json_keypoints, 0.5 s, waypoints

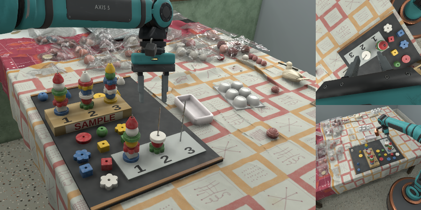R 599 218 202, -5 -33 -94, -99 16 0, 51. Camera 337 -487 636, 31 80 -52, 94 -33 7
{"arm": {"points": [605.7, 257.9, 315.2, 634.1, 212.3, 202.3, 564.5, 223.7, 202.2]}}

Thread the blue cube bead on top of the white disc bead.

{"arm": {"points": [474.5, 235.6, 297.3, 511.7, 197.3, 184.6, 444.4, 191.7, 184.5]}}
